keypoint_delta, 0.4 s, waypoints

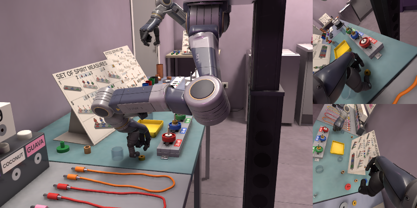R -29 134 1446, 0 100 0, -71 0 -70, 17, tips 17 24 106, 17 70 107, 6 44 74, -10 40 66, -21 39 60. L -65 429 874, 9 99 -5, -49 0 -87, 18, tips 17 -24 107, 17 -70 108, 7 -44 74, -10 -40 66, -21 -39 60. Base. Camera 447, -1 28 96, 100 4 0

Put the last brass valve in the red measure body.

R500500500503500503497500497t500500500i501500500m500500500r500499499l500500500 L499526499503499505498499497t500500500i500500500m500500500r500500500l500500500 B500500500
